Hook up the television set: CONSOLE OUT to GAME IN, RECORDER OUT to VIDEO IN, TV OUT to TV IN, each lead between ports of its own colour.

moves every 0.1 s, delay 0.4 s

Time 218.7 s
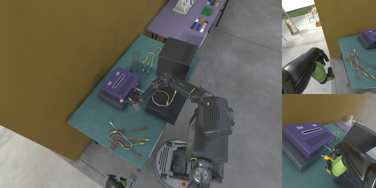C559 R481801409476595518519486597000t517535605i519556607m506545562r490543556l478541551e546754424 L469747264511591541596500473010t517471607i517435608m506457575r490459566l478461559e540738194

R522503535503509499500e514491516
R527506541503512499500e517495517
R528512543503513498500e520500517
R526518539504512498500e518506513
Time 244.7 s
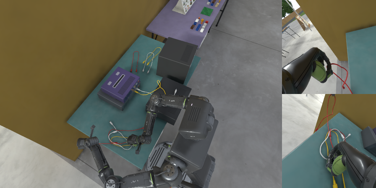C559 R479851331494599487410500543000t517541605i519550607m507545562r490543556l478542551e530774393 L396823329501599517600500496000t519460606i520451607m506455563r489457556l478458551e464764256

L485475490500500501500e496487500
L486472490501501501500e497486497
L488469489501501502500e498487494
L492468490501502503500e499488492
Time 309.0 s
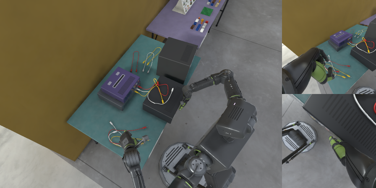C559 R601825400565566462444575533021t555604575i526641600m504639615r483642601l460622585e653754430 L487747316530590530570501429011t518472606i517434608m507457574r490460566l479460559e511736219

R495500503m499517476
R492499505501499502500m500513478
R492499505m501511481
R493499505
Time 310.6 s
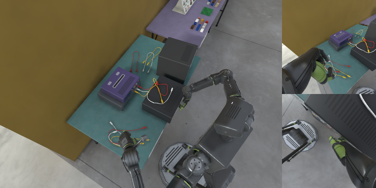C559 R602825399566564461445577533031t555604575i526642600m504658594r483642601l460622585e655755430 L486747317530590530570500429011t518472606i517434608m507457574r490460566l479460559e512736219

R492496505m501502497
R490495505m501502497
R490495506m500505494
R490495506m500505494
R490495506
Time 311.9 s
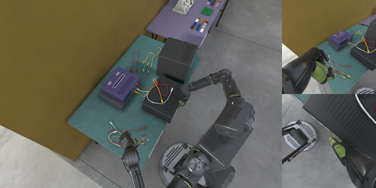C559 R600824400567562460446578532029t555604575i526642599m504655601r483643601l460622585e652755430 L487747316530590530570501429011t518472606i517434608m507457574r490460566l479460559e512736219

R482494510m500504493
R481494511m500506491
R480493512m500506490
R479493513m500506489
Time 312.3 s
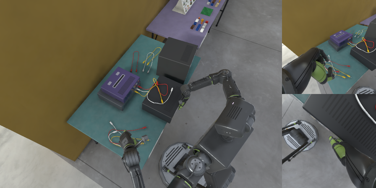C559 R600824400567562460447578532029t555604575i526642599m504654602r483643601l460622585e652755430 L487747316530590530570501429011t518472606i517434608m507457574r490460566l479460559e512736219

R478493513m500507488
R476493514m500507487
Rm500511484
Rm500514482
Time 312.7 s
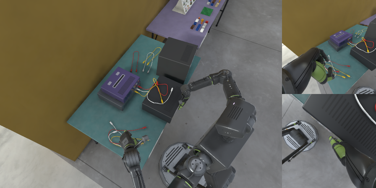C559 R600824400567562460446578532028t555604575i526642599m504652604r483643601l460622585e651755430 L487747316530590530570501429011t518472606i517434608m507457574r490460566l479460559e511736219

Rm500517479
Rm500520477
Rm500521476
R478493513m500521475
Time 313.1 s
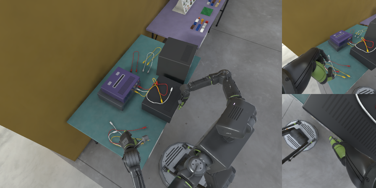C559 R599823401568561459447579532023t555604575i526642599m504642612r483643600l460622585e650755430 L487747316530590530570501429011t518472606i517434608m507457574r490460566l479460559e511736219

R478492513i501502497m500520475
R477491513m500519475
R477490513m500519475
R477489513i500502497m500518474
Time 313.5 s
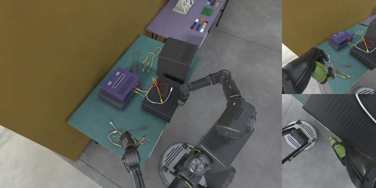C559 R599823401568561459448579532025t555604575i526642599m505644610r482643600l460622585e650755430 L487747316530590530570501429011t518472606i517434608m507457574r490460566l479460559e511736219

R478489513m500518474
R477489513m500517474
R477489513
R477489513m500517474
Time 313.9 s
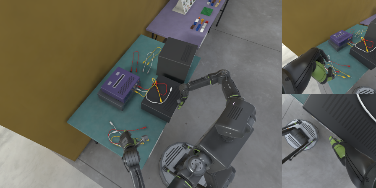C559 R598823401569559459449581530026t555604575i527641600m505649607r482643600l460622585e648755430 L487747317530590530570501429011t518472606i517434608m507457574r490460566l479460559e511736219

R476489513
R476490513m499517474
R476490513m499517473
R476490513
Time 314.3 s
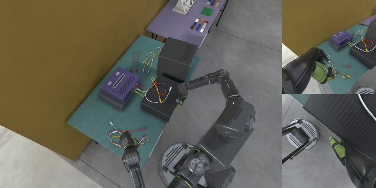C559 R597822402570558458450582529027t555604575i527641600m505650605r482643600l460622585e647755430 L487747316530590530570501429011t518472606i517434608m507457574r490460566l479460559e511736219

R476490514m500514475
R475490514m500512476
R475489514m499512477
R474489514m499513477
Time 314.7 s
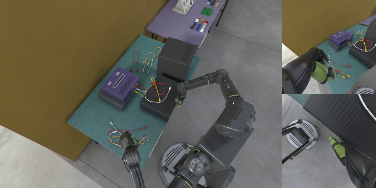C559 R596822403570557458451582529030t555604575i527641600m504657598r482643600l460622585e646755430 L487747316530590530570501429011t518472606i517434608m507457574r490460566l479460559e511736219

R474489514m499513477
R474490514
R474489514m499513477
R474489514e497489502
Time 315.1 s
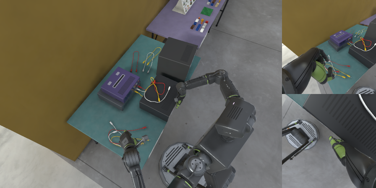C559 R594822404571557458451582529029t555604575i527641600m504655601r482643600l460622585e644756430 L487747316530590530570501429011t518472606i517434608m507457574r490460566l479460559e511736219

R474489514
R474489514m500516475r500503497
R475489514m500516474
R475489514m500516474
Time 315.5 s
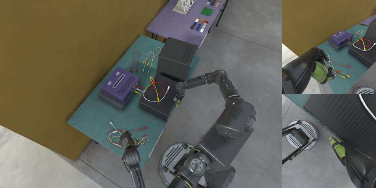C559 R593822405570557458451582529027t555604575i527641600m504651604r482643600l460622585e642755430 L487747316530590530570501429011t518472606i517434608m507457574r490460566l479460559e511736219

R474489514r500501498
R474489514r500500499
R474489514m500513476r500499501
R474489514r500499501
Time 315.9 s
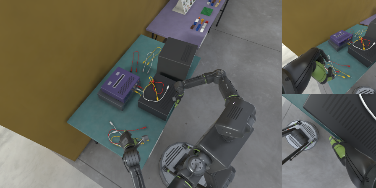C559 R591822406570557458451582529029t555604575i527641600m504654602r482646597l460622585e641755430 L487747316530590530570501429011t518472606i517434608m507457574r490460566l479460559e512736219

R475489514m500513477
R475489514m500513478
Rm500512478
Rm500511479
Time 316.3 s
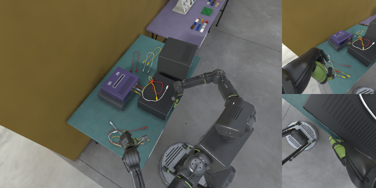C559 R590822406570557458451582529029t555604575i527641600m504654601r482645597l460622585e640755430 L487747316530590530570501429011t518472606i517434608m507457574r490460566l479460559e512736219

Rm500512479
R479489511
hold
hold
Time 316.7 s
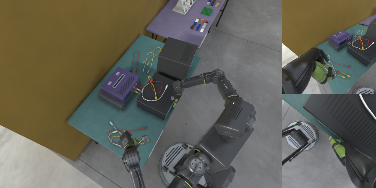C559 R588822407570557458451582529028t555604575i527641600m504653602r482645598l460622585e639755430 L487747316530590530570501429011t518472606i517434608m507457574r490460566l479460559e512736219

hold
hold
R484492508
R488494506m500515476
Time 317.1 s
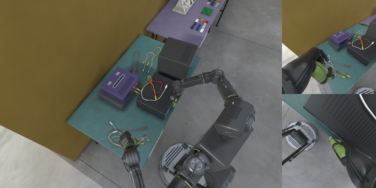C559 R588822407570557458451582529028t555604575i527641600m504652603r482645598l460622585e638755430 L487747317530590530570501429011t518472606i517434608m507457574r490460566l479460559e512736219

R494496503
R500496500
R504493497m501509483
R508489495m501508484
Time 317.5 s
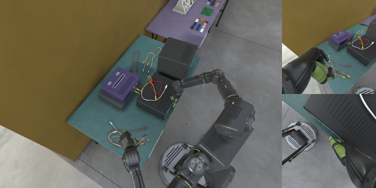C559 R588822407570558458450581530029t555604575i527641600m504655600r482645598l460622585e639755430 L487747316530590530570501429011t518472606i517434608m507457574r490460566l479460559e512736219

R510479495504499507500m501506488
R509469495505500509500m501503494
R507458497507500511500m501500499
R505452499507500513500m500498503
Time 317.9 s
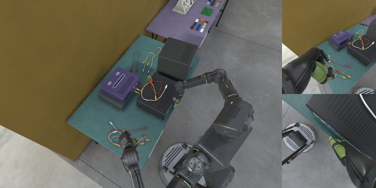C559 R591821405567563460446578532034t555604575i527641600m504664587r482645598l460622585e645754431 L486747317530590530570500429011t518472606i517434608m507457574r490460566l479460559e512736218

R501450500508500514500m500498504e522477499
R498451502508500514500m500496507e517477498
R496459503507500512500m499493511
R495469504506500511500m499494510
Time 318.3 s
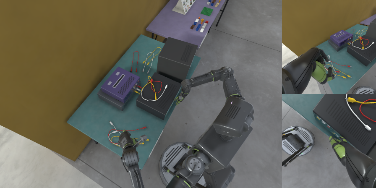C559 R593805404557575466436566538034t555604575i527641600m505664585r482645598l460622585e656747431 L486747317530590530570500429011t518472606i517434608m507457574r490460566l479460559e512736218

R497483502504500507500
R500494501m500496506
hold
hold
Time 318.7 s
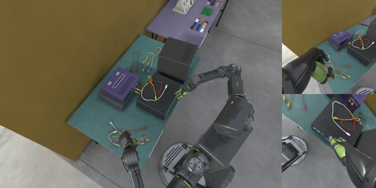C559 R591788406541588476425548545031t555604575i527641600m504658596r482645598l460622585e662739430 L486747317530590530570500429011t518472606i517434608m507457574r490460566l479460559e512735218

Rm500499501
hold
Rt504498501i500501499m500498502
Rt519481511i496493507m499481514r500492508l500499501
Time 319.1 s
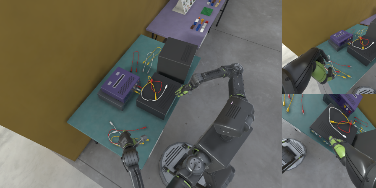C559 R590787406539589477424546546029t555604575i527641600m504654602r482645598l460622585e663739430 L486747317530590530570500429011t518472606i517434608m507457574r490460566l479460559e512735218

Rt522453530i492479517m499429521r502454523l502482514
Rt499425543i490469521m501400488r506410505l511439514
Rt456411539i493477514m503419459r507412465l517422485
Rt445430521i496484508m502464458r505447449l513443461
Rr502486466l511479465
Rt483482497i500496502m500498493l505498486
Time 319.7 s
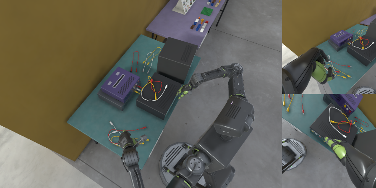C559 R590787406540589477424546546026t577574594i520627612m503603624r484613617l462610596e663739430 L486747317530590530570500429011t518472606i517434608m507457574r490460566l479460559e512735218

Rt490493498m500500495r500500495l502500494
Rm500500496l500500496
R499494500500499501500t496512501i500489502l500500497
R494486502500497504500t498511501i499488501
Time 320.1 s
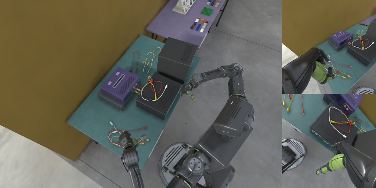C559 R590787406540589477424546546066t525495625i515607623m506544580r490540571l478539566e663739430 L486747317530590530570500429011t518472606i517434608m507457574r490460566l479460559e512735218

R484488507499494508500t500512500i500489500
R472499511498491511500t500509495i500495498
R463506515498490512500t500511489i500492488
R458506517498491512500t500512483i501489482
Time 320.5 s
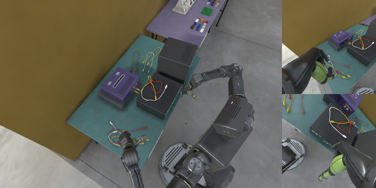C559 R590785406539589478423545545060t516495625i515597626m506543575r490540567l479539560e663738430 L486747317530590530570500429011t518472606i517434608m507457574r490460566l479460559e512735218

R456503518497491512500t500510487i501490485e480505503
R455502518497491511500t501513493i501491493
R455501518497491511500t501510498i501490499
R455503517496491511500t501508499i501494499
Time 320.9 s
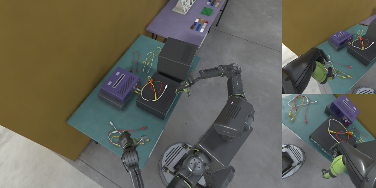C559 R576785412527594480411533533039t516510617i515583619m506543574r490540566l479539560e657741431 L486747317530590530570500429011t518472606i517434608m507457574r490460566l479460559e512735218

R458508517496491510500t500503498i500497498m500500499r500500499l500500499
R461513516496492510500t500498500i501496500m500500499l500500499
R467521513496492509500t501500500i500498500
R474530510496493508500t501505498i502490497m500500498r500501498l500501498
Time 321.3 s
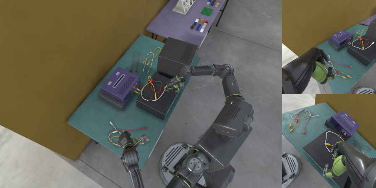C559 R555786420515596478404519519018t517524607i517570608m506543574r490540566l479539560e645744432 L486747317530590530570500429011t518472606i517434608m507457574r490460566l479460559e512736219

R480537508497494507500t500504500i500498500m500500501r500500501l500500501
R486540506497495505500t500503499i500497499m500500501r500500501l500500501
R492536503498497504500t501509498i501493498m500500498r500500498l501500499e489519493
R497530502499498503500t500499500i500499500m500500501r500501500l501500500e494515494
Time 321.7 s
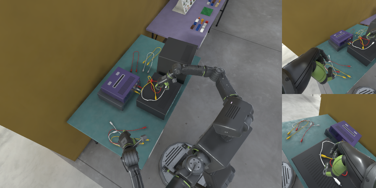C559 R540792426507596473401509506016t517524606i517567607m506543574r490540566l479539559e636750431 L486747317530590530570500429011t518472606i517434608m507457574r490460566l479460559e512736219

R500520501t500498502i499504502r500500501e496510496
R501508500l500500501
hold
R502499500t500499500
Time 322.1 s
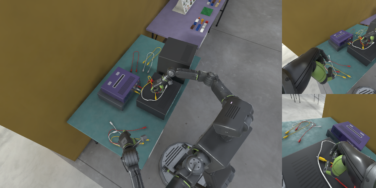C559 R532810429501595469400501498003t518533604i519559605m506543572r490540564l479539558e628762427 L486747317530590530570500429011t518472606i517434608m507457574r490460566l479460559e512736218

hold
hold
hold
hold
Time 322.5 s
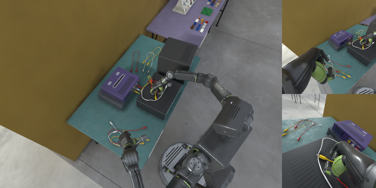C559 R532814429501595469400500498011t518529606i517565608m506543575r490540566l479539559e628763427 L486747317530590530570500429011t518472606i517434608m507457574r490460566l479460559e512736218

R502499500
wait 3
R499501493500500497500
R497504486500500495500
R497508486500499496500
R499510491500499497500
R501511496
R501509500
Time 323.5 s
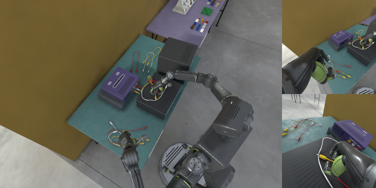C559 R532815427504595469400503498011t518529606i517565608m506543575r490540566l479539559e626762426 L486747317530590530570500429011t518472606i517434608m507457574r490460566l479460559e512736218

R501507500
R501505500
hold
hold
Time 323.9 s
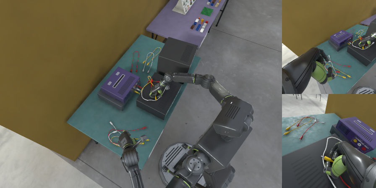C559 R531819424508595469400507497011t518529606i517565608m506543575r490540566l479539559e624764425 L486747317530590530570500429011t518472606i517434608m507457574r490460566l479460559e512736218

R502499500
Rt500505500i501496501
R501499499
R501499499i501495500
